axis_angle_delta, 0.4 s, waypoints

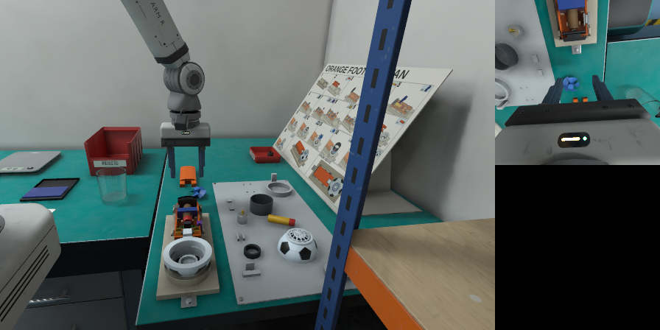R 308 -352 92, 1 0 -100, -1 100 0, 57. Base. Camera -334 -360 359, 91 -20 -36, -20 -98 5

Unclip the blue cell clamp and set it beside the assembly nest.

position: -9.6 0.0 -0.5; rotation: 0.12 0.98 0.16 0.6
base: 0.0 0.0 0.0
